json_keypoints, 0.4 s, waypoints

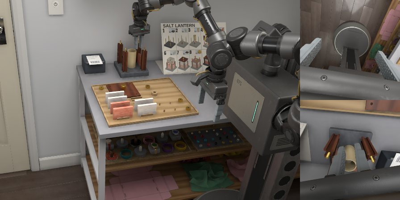R 362 -703 197, 0 -1 -100, 95 32 0, 20. L 370 112 307, 0 0 -100, 0 -100 0, 110. Base. Camera 969 1039 982, -32 -79 -52, -94 33 8
{"right": {"points": [362.4, -702.6, 317.3, 343.3, -709.6, 197.3, 381.1, -697.0, 197.2]}, "left": {"points": [369.8, 112.3, 427.3, 369.8, 47.3, 307.3, 369.6, 177.3, 307.3]}, "base": [0.0, 0.0, 0.000]}

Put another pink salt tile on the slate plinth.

{"right": {"points": [421.0, -596.5, 297.3, 400.6, -613.7, 177.3, 440.7, -579.5, 177.2]}, "left": {"points": [370.1, 111.6, 427.2, 370.1, 46.5, 307.3, 370.0, 176.5, 307.1]}, "base": [-0.1, 0.0, 0.000]}
